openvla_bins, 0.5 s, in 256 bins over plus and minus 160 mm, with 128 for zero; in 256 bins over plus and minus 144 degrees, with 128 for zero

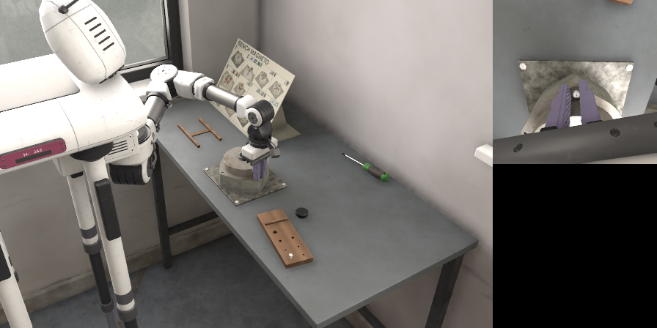R 41 36 1682, 0 82 58, -71 41 -57, 13. Base. Camera 1065, 0 -82 -57

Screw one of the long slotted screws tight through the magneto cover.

129 127 130 128 107 114 31 128 128 128
